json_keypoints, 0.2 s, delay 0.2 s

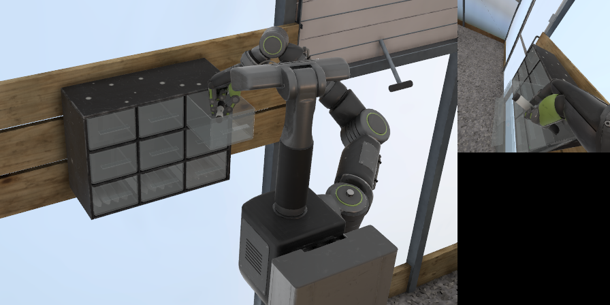R 468 -73 1271, -10 13 -99, 60 80 5, 4, tips 18 37 113, 21 63 113, 7 50 61, -13 48 56, -26 46 51. Camera -936 733 2187, 72 -43 -54, -49 -87 4
{"arm": {"points": [479.5, -88.8, 1389.1, 460.3, -82.5, 1270.2, 474.7, -63.4, 1271.3], "thumb": [18.1, 36.6, 113.0], "index": [20.9, 63.4, 112.6], "middle": [6.5, 50.2, 61.4], "ring": [-12.5, 47.7, 55.6], "little": [-25.6, 45.5, 51.1]}}

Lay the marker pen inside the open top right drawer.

{"arm": {"points": [469.1, -73.3, 1358.7, 461.0, -80.2, 1238.7, 473.0, -64.2, 1238.7], "thumb": [21.3, 56.2, 104.6], "index": [22.0, 45.6, 106.3], "middle": [6.5, 50.2, 61.3], "ring": [-12.6, 47.8, 55.3], "little": [-25.4, 45.6, 51.2]}}
